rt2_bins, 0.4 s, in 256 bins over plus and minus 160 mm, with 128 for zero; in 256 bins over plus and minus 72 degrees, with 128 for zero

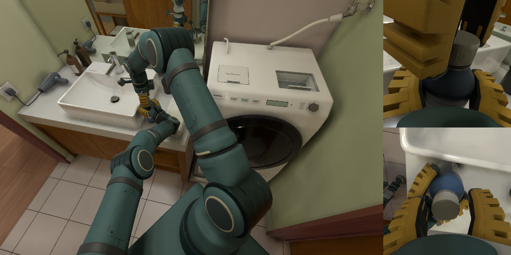R 654 -306 780, 0 0 -100, 80 -60 0, 54. L 660 -307 725, 99 0 -11, 0 -100 0, 56. Camera 62 -50 1403, 41 -40 -82, -69 -72 0

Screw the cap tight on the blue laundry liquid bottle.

0 128 128 128 128 128 128 102 128 128 128 128 128 128 54
